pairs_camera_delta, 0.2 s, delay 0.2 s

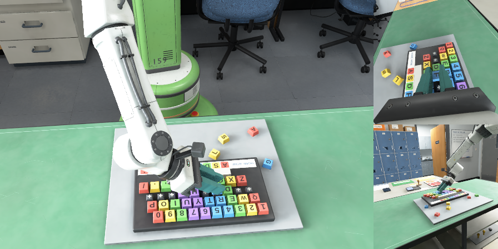R 71 139 768, 78 39 49, 8 72 -69, 21. Base. Camera 722, 0 -70 -72

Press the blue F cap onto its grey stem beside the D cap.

position x=+1 y=+7 z=+5 rotation rx=+0.0 ry=+0.1 rz=+0.1 grip=+15 | base forward=+0 left=+0 turn_left=+0.0
